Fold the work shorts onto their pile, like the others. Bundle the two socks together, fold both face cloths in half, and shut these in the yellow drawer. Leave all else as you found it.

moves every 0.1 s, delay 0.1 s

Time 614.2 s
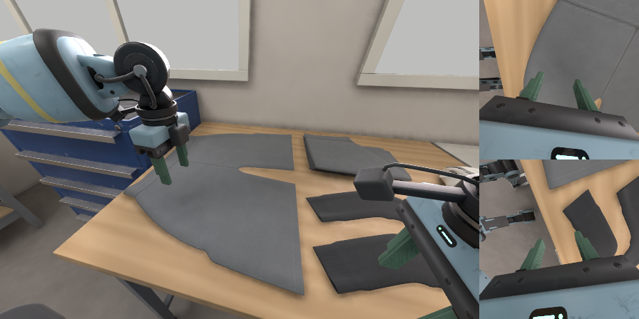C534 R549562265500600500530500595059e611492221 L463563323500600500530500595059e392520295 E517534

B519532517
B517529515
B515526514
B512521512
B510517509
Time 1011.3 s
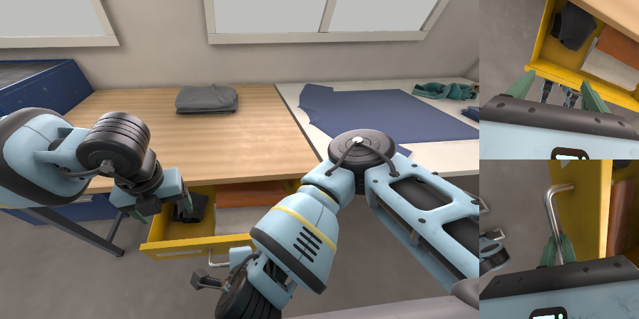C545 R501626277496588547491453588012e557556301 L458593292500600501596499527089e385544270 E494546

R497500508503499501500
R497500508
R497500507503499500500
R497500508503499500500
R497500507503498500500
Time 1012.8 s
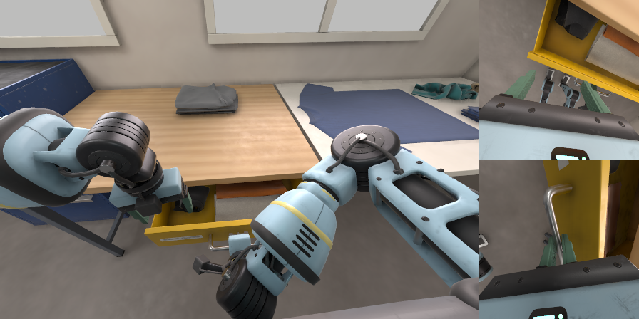C545 R500626287495582557492443582012e559554301 L458593292500600501596499527089e385544270 E494546

R497500508503499500500
R497500507503498501500
R497500507503498501500
R497499508
R497499508502499500500
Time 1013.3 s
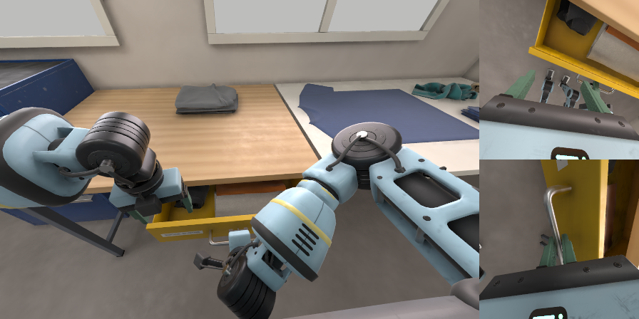C545 R500626290494580560493440579012e558553302 L458592292500600501596499527089e385544270 E494546

R497499508503499500500
R497499507
R497500507502499500500
R497500508502499500500
R497500508502498500500
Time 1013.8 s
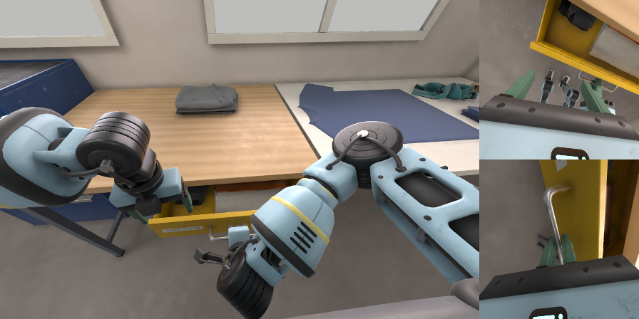C545 R499626293494578563493437577012e559552302 L458592292500600501596499527089e385544270 E494546

R497500508503498500500
R497500508
R497500508502499500500
R497500508502499501500
R497500507502499501500
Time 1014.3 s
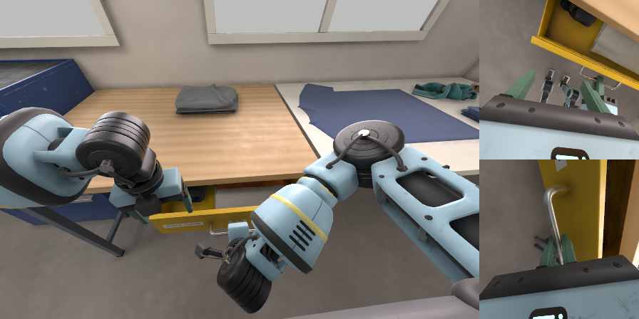C545 R499626296494576565493435576012e559552302 L458592292500600501596499527089e385544270 E494546

R497500507502498500500
R497500508502498500500
R496500508502499500500
R496500508502499500500
R496500507502499500500
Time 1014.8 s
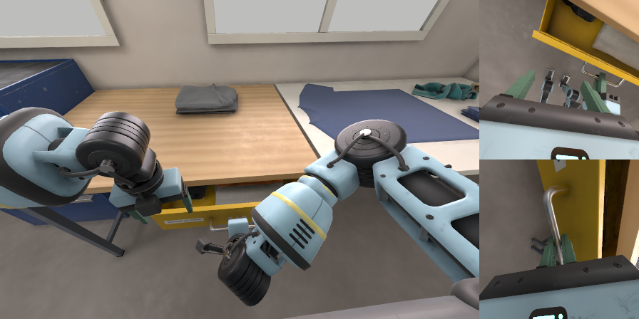C545 R499626300494574567493432573012e560552302 L458592292500600501596500527089e385544270 E494546

R497500507502499500500
R496500507502498500500e497495500
R496500508502498500500
R496500508502498500500
R496500507502499500500
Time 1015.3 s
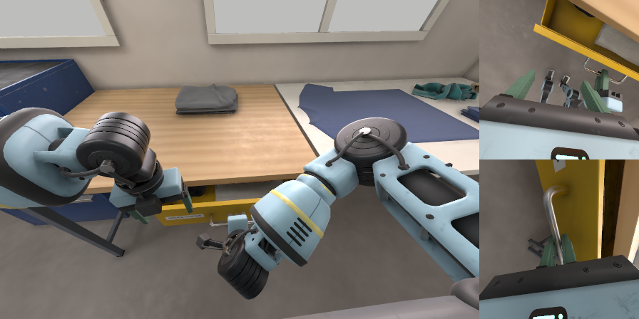C545 R498626303493572569493430571012e559551302 L458593292500600501596500527089e385544270 E494546

R496500507502499500500
R496500507502498500500
R496500507502498500500
R496500507502499500500
R496500507502499501500
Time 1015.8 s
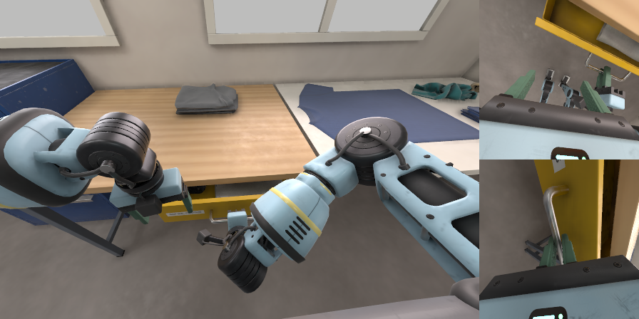C545 R498626307493569572493428569012e559551302 L458593292500600501596500527089e385544270 E494546

R496500507502498501500
R496499507502498500500
R496499507
R496500507502499500500
R496500507
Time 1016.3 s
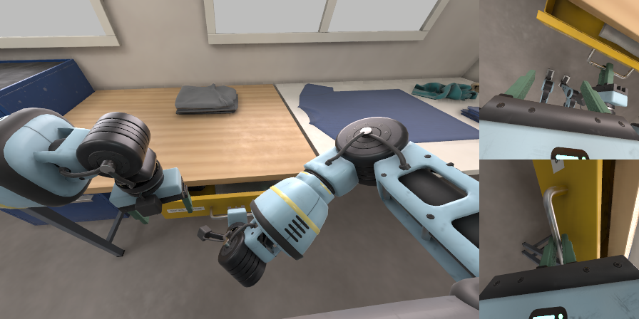C545 R498626310493568573494426567012e560551302 L458593292500600501596500527089e385544270 E494546

R496500507
R496500508501498500500
R496499507502498500500
R496499507
R496499507
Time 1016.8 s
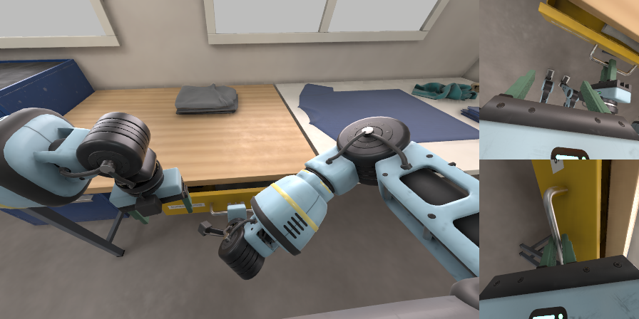C545 R497626313493566575494425566012e561550302 L458593292500600501596500527089e385544270 E494546

R496499507502499500500
R496499507e495496500
R496500507
R496500507
R496500507501498500500
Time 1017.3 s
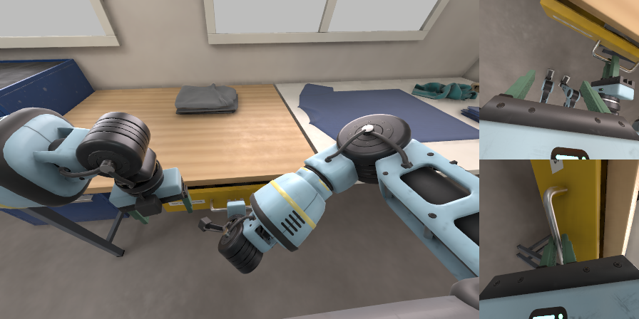C545 R497625316493565576494424564012e560549302 L458593292500600501596500527089e385544270 E494546

R496500507
R496500507
R496500506
R496500506501499500500
R496500507
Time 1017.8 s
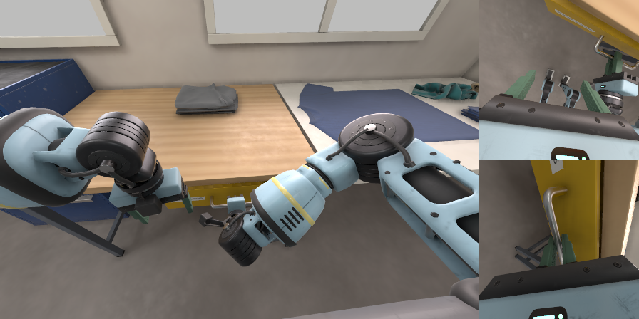C545 R497625319493564576494423564012e561549302 L458593292500600501596500527089e385544270 E494546

R496500507
R496500507501498500500
R496500505
hold
hold
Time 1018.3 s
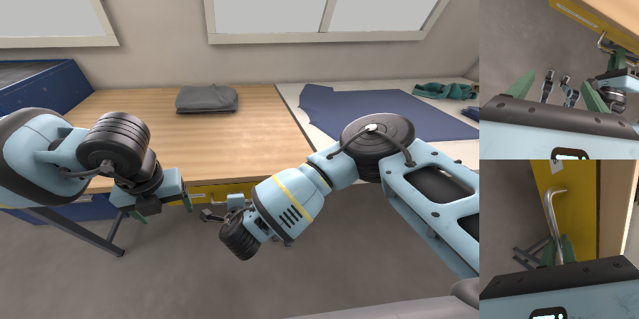C545 R497625322492563577495422563012e561549302 L458593292500600501596500527089e385544270 E494546

hold
R496500501
R496500502
R496500503
R496500503
R496500502
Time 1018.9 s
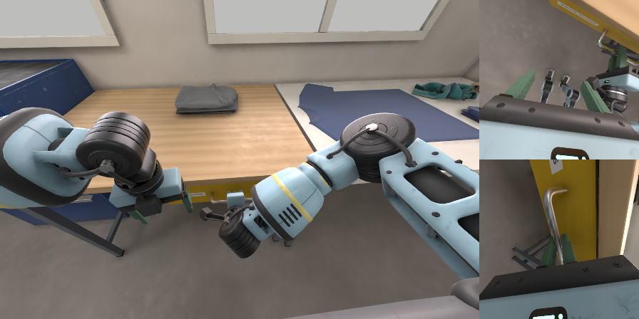C545 R496625323492563577495422563012e561549302 L458593292500600501596500527089e385544270 E494546

R496500502
R496500502
R496499502
R496499501
R496499501
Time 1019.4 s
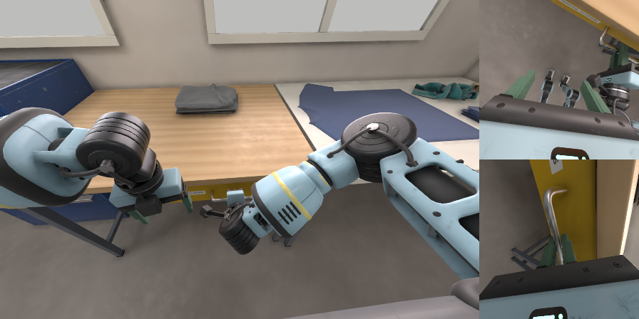C545 R496625325492563577495422563012e562549302 L458593292500600501596500527089e385544270 E494546

R495499501
R495499501
R495499501500498499500
R495499501
R495499502
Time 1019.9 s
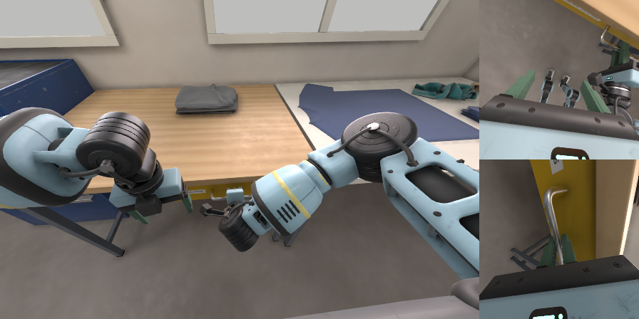C545 R496625326492563577494422563012e562548302 L458593292500600501596500527089e385544270 E494546

R495499503
R495499504
R495499505501499500500
R495499506
R495499507
R500501500500500500500
R500500500
